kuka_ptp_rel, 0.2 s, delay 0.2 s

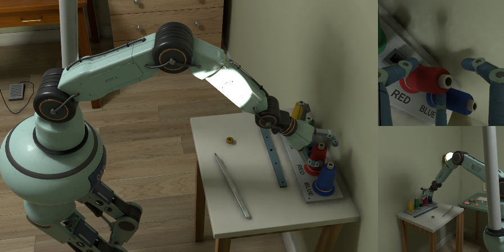R joints -10 47 80 2 -6 59, 745 144 105, 75 15 -64, 46 -81 35, 73, tips 0 -48 146, 39 22 147, -35 21 148. Torso joints 251. Base. Camera 537 -908 1198, -14 69 -71, 98 21 0

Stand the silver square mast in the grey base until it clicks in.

GRIP(74.4)
